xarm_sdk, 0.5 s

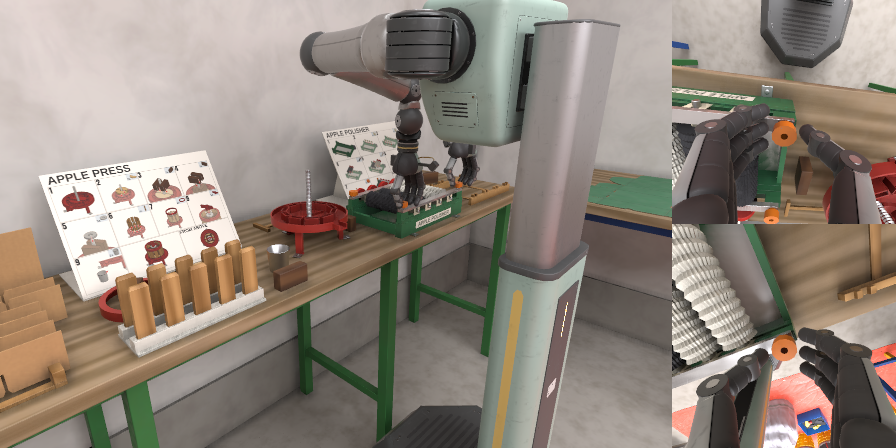R 329 -403 116, 0 0 -100, -30 -95 0, 35, tips 0 -27 145, 23 25 147, 0 25 147, -23 26 147. L 326 -97 113, 0 1 -100, -5 100 1, 35, tips 0 27 145, 23 -25 146, 0 -26 147, -23 -25 146. Base. Camera -423 928 499, 67 -66 -34, -70 -71 -1
right.set_servo_cartesian([328.5, -403.0, 116.1, 179.7, 0.2, -17.6])
right.set_gripper_position(236)
right.move_thumb(0.0, -27.3, 144.8)
right.move_index(23.0, 25.0, 146.7)
right.move_middle(0.0, 25.4, 146.6)
right.move_ring(-23.0, 25.5, 146.6)
left.set_servo_cartesian([326.2, -96.7, 113.2, 179.4, -0.1, -177.2])
left.set_gripper_position(236)
left.move_thumb(0.0, 27.1, 144.7)
left.move_index(23.0, -25.0, 146.4)
left.move_middle(0.0, -25.6, 146.6)
left.move_ring(-23.0, -25.2, 146.3)
base.move(0.0, 0.0, 0.0)

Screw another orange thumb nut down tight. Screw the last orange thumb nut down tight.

right.set_servo_cartesian([330.0, -405.7, 116.1, 179.9, 0.2, 26.5])
right.set_gripper_position(162)
right.move_thumb(0.0, -22.3, 144.8)
right.move_index(23.0, 19.9, 146.7)
right.move_middle(0.0, 19.3, 146.6)
right.move_ring(-23.0, 20.5, 146.6)
left.set_servo_cartesian([327.8, -99.5, 113.5, 179.6, 0.2, -133.6])
left.set_gripper_position(163)
left.move_thumb(0.0, 22.1, 144.7)
left.move_index(23.0, -21.0, 146.4)
left.move_middle(0.0, -20.4, 146.6)
left.move_ring(-23.0, -21.2, 146.3)
base.move(0.1, -0.1, 0.0)
